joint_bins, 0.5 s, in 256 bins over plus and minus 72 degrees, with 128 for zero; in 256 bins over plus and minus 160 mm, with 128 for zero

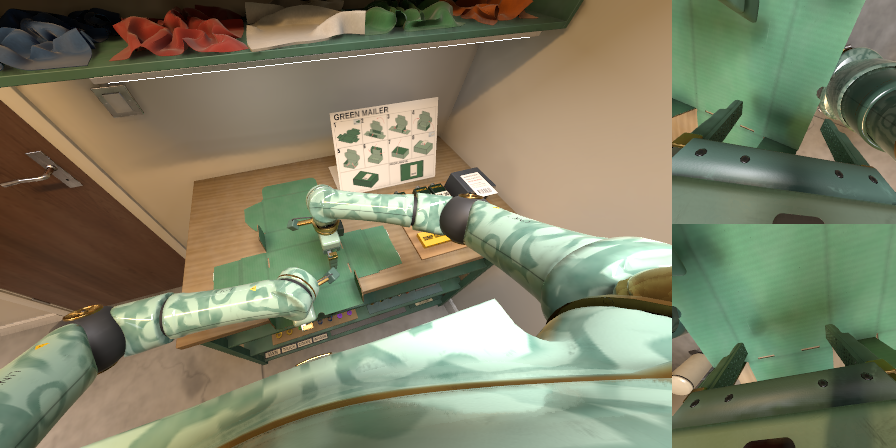R joints 53 22 -77 83 86 -101 2, 432 -101 921, -1 -1 -100, 100 -2 -1, 110. L joints 49 15 -96 108 64 -107 42, 305 5 923, 27 -2 -96, -96 -3 -27, 110. Torso joints 486. Base. Camera 97 -22 1515, 57 -18 -80, -30 -95 0

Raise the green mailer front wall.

128 128 128 128 128 128 128 255 128 127 126 128 127 127 127 255 128 128 128 128
